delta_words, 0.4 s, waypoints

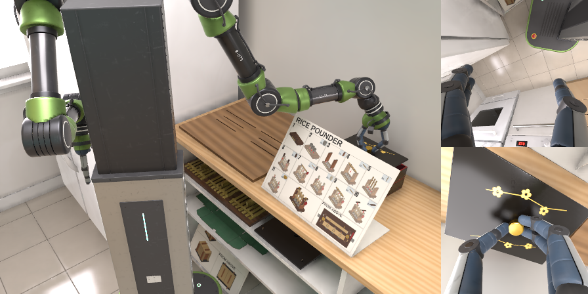R 522 842 1233, -1 100 0, -91 0 42, 14, tips 0 -16 144, 12 15 146, -12 17 146. L -488 864 1194, -3 97 25, 12 25 -96, 126, tips 0 75 145, 12 -74 147, -12 -74 147. Base. Camera 987, -1 56 83, 100 2 0

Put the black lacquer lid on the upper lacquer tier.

R right 2 near 5 tipaway 0 close 14t500518492i500486494m500483493 L right 0 B500500500
